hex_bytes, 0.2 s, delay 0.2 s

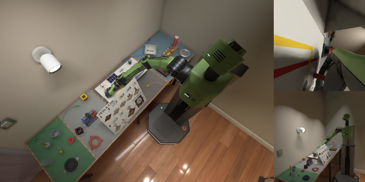R -282 1203 558, -84 53 8, -10 0 -100, 0, tips 18 36 106, 18 57 108, 7 45 63, -10 43 56. Base. Camera 1238, 1 90 44, 100 -1 0

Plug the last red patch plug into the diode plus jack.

8037EE7BB7E482F7CEE0D7FF7AF8007F18667FE8007F38278007F2819800800800
